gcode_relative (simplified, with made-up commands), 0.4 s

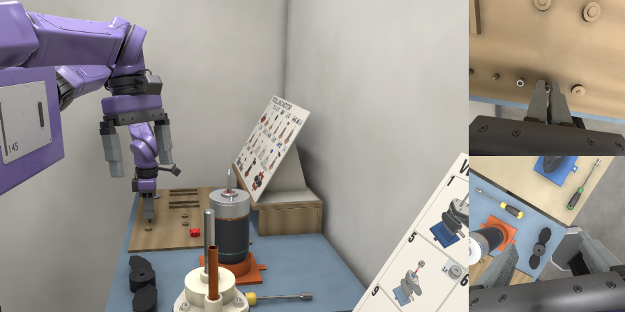R 413 -146 335, 13 -11 -98, -63 -77 0, 94. L 300 316 38, 0 0 -100, 18 -98 0, 9. Base. Camera 598 -827 535, -3 97 -26, 100 3 0

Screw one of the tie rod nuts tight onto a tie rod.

T2 G91 G1 X38.7 Y-42.0 Z42.8 A0.0 B-0.2 C-1.5 S5.6
